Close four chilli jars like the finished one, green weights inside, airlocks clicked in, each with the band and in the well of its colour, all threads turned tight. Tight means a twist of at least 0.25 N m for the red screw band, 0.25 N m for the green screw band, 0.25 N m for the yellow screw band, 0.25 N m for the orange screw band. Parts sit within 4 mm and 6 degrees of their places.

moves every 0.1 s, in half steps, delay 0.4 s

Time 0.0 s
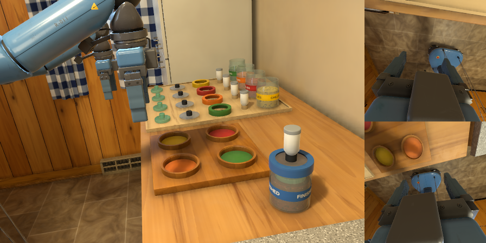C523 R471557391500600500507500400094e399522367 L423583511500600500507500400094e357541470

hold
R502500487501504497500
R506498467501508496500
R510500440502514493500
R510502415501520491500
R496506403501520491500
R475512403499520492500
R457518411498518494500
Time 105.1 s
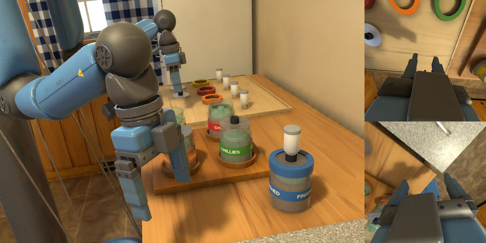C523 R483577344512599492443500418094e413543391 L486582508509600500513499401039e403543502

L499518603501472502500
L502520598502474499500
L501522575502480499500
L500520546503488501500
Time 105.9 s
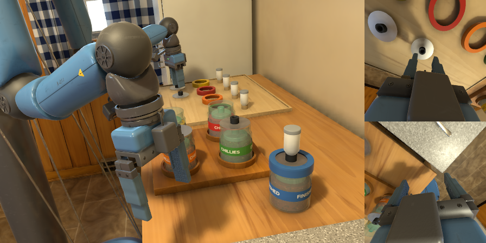C523 R483577344512599492443500418094e413543391 L485592548506600503549499413039e412543507

L500502500
L502516499
L502532499501500502500
L502538499
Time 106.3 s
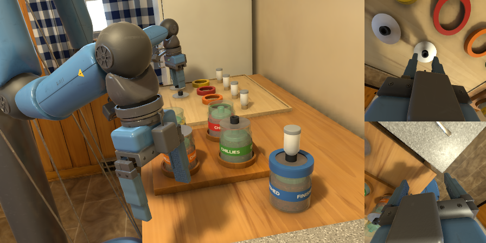C523 R483577343512599492443500418094e413543391 L485592548507600503550499413039e412543507

L502534499
L500520500
hold
hold
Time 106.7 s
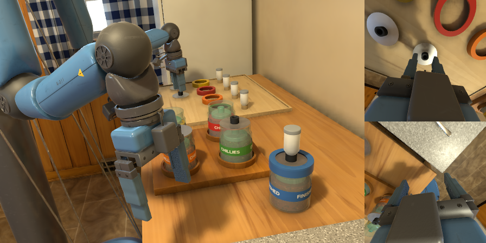C523 R483577344512599492443500418094e413543391 L485598548506600503550500413039e412543507

L498498501500500500471
hold
L500500500
hold
hold
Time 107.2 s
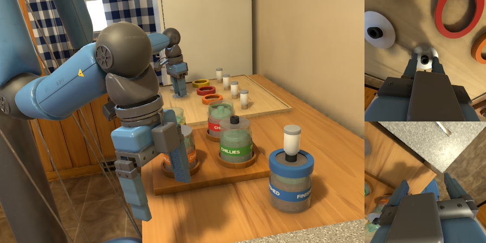C523 R483577344512599492443500418094e413543391 L485600548506600504549500413039e412543507

hold
L501496497500502500500
L505480488500504500500
L508462472500508500500
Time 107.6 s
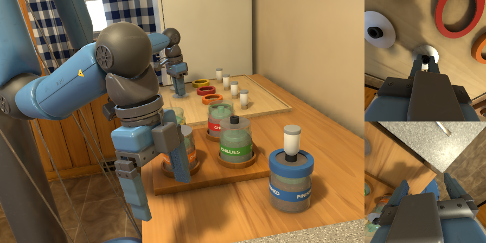C523 R483577343512599492443500418094e413543391 L485600548506600503550500413020e412543507

L514454445500514500500
L522454419500522500500
L527462407500526500500
L530470402498526501500
L531474400498526501500
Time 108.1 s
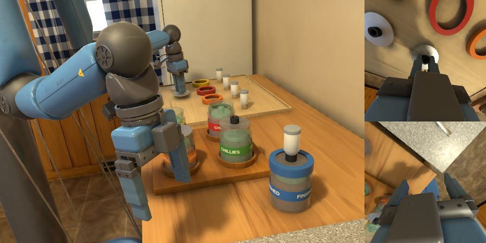C523 R483577344512599492443500418094e413543391 L487595544506600503545500411020e411543506

L531474400500528500500
L531474400498528501500
L531474400497528499500
L530474398497528499500
